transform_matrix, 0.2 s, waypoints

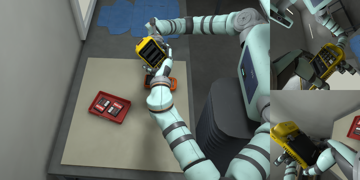R 432 4 325, -54 80 25, 65 59 -48, 68, tips 13 1 104, 17 81 106, 3 82 105. L 456 16 370, 54 -81 -23, 67 58 -47, 81, tips 13 9 104, 18 -87 104, 3 -89 105. Base. Camera 465 593 981, 7 -58 -81, -100 -7 -3
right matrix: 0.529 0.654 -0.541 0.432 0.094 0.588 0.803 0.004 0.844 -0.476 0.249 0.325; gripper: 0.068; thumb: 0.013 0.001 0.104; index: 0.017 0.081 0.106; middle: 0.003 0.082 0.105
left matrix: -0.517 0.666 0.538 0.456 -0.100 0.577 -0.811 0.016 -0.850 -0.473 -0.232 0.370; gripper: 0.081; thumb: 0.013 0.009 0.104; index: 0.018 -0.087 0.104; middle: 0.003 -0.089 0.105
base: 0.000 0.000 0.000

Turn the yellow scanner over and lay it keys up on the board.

right matrix: 0.522 0.655 -0.546 0.431 0.103 0.587 0.803 0.004 0.846 -0.476 0.239 0.325; gripper: 0.053; thumb: 0.015 0.041 0.098; index: 0.018 0.056 0.106; middle: 0.003 0.067 0.104
left matrix: -0.516 0.666 0.538 0.455 -0.100 0.577 -0.811 0.016 -0.850 -0.472 -0.231 0.371; gripper: 0.053; thumb: 0.015 -0.041 0.097; index: 0.017 -0.050 0.102; middle: 0.003 -0.067 0.104
